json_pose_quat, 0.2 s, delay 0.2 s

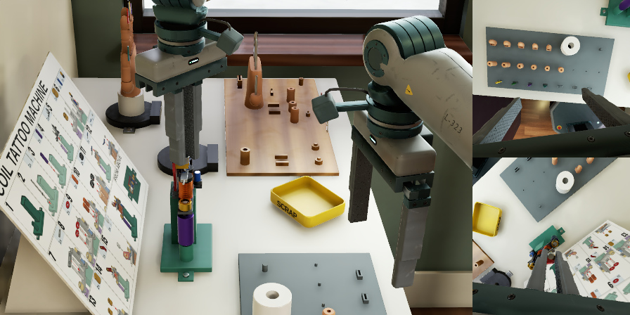R 725 -57 194, -1 0 -100, 87 50 0, 16. L 528 197 177, 0 0 -100, 0 -100 0, 128. Base. Camera 914 925 767, -23 -83 -50, -97 25 1
{"right": {"position": [0.725, -0.057, 0.194], "rotation": [0.003, -0.501, -0.866, 0.001], "gripper": 0.016}, "left": {"position": [0.528, 0.197, 0.177], "rotation": [0.000, -1.000, -0.001, 0.001], "gripper": 0.128}, "base": [0.000, 0.000, 0.000]}

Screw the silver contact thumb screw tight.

{"right": {"position": [0.725, -0.058, 0.194], "rotation": [0.000, -0.651, -0.759, 0.001], "gripper": 0.010}, "left": {"position": [0.528, 0.196, 0.178]}}
